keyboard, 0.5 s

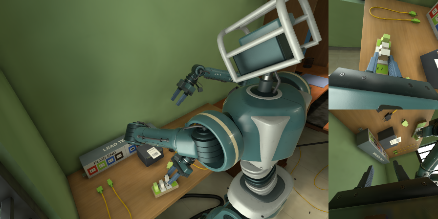R 20 514 878, -65 71 -29, 42 1 -91, 54. L -44 755 550, -69 66 -29, -41 -2 91, 27. Base. Camera 814, -5 54 84, 100 9 0

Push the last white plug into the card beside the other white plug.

L> f6 x27
